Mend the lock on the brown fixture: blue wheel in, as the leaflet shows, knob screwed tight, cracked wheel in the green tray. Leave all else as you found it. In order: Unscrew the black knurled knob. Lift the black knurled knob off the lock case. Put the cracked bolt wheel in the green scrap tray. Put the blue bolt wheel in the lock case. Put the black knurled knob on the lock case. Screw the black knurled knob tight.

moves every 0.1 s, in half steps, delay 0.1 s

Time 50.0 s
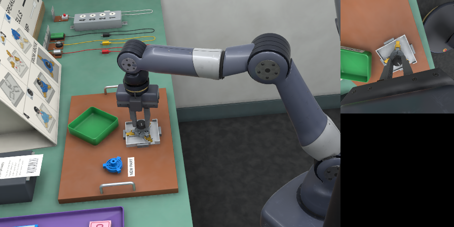C541 R471718491501600500600499502026e553653472

R501498502500378500500
R501498502500378500500
R503498500500388500510
R503498500501430502508
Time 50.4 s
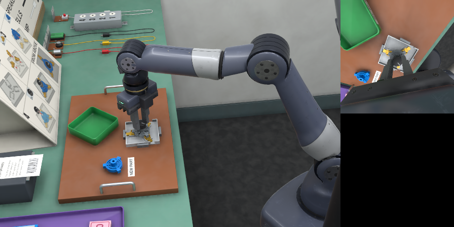C541 R471718491502600499553499585030e553653472

hold
hold
R501500502500508500500
R501500502500550500500
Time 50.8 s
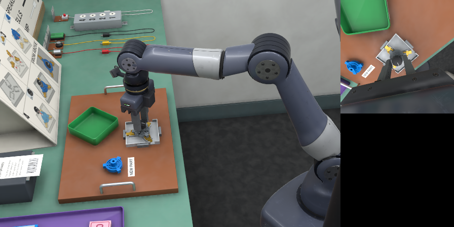C541 R471718491501600500545499590034e553653472

R503498500500596500500
R502498499500616500500
R502498499500618500500
R503500500500620500500
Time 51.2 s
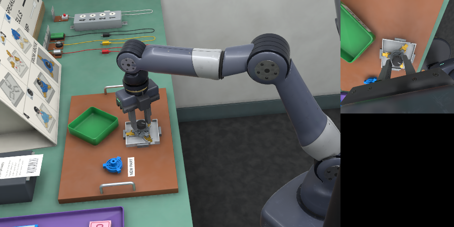C541 R471719491502600500595498532034e552653472

R503498500501622502500
R503498500501622502500
R503498500500620500500
R501498502498620501500
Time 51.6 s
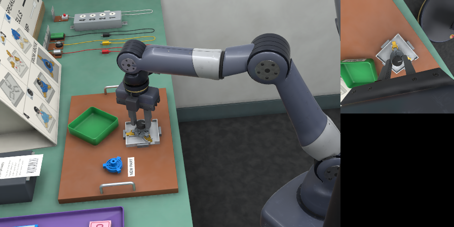C541 R471718491502600500584498445034e553653472

R500498500500620500500
R502498499500620500500
R502500499500622500500
R503498500501622502500
